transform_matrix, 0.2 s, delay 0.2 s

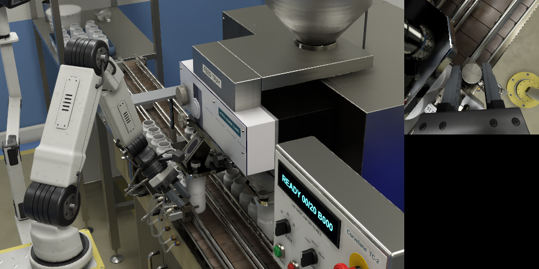R 450 164 74, 48 -50 -72, -72 -69 0, 26. Camera -10 -1203 1045, 31 82 -48, 93 -37 -4
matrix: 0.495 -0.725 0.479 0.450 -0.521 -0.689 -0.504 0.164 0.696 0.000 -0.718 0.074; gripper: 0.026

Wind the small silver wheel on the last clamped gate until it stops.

matrix: 0.659 -0.397 0.639 0.451 -0.285 -0.918 -0.276 0.163 0.696 0.000 -0.718 0.074; gripper: 0.000
